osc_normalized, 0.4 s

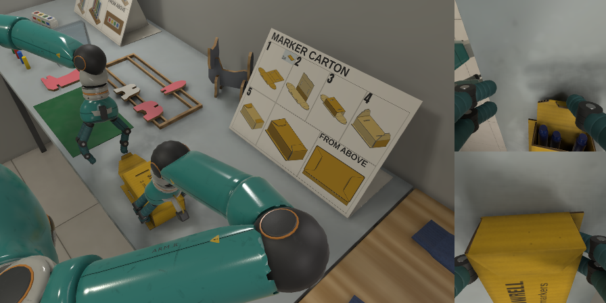R 389 -50 26, 2 37 -93, -99 11 2, 80, tips 0 -52 145, 12 46 147, -12 46 146. L 374 168 49, -22 -26 -94, 97 -16 -18, 68, tips 0 45 146, 12 -40 147, -12 -41 147. Base. Camera 158 -535 712, 47 52 -71, 74 -68 -1

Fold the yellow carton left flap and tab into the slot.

[0.000, 0.000, 0.000, 0.000, 0.000, 0.000, -0.03, 0.000, 0.000, 0.000, 0.000, 0.000, 0.000, 0.000, 0.000, 0.000, 0.003, 0.008, 0.007, -0.025, 0.014, 0.004, -0.06, 0.000, -0.009, -0.008, 0.000, 0.000, 0.000, 0.000, 0.000, 0.000, 0.000, 0.000, 0.000]
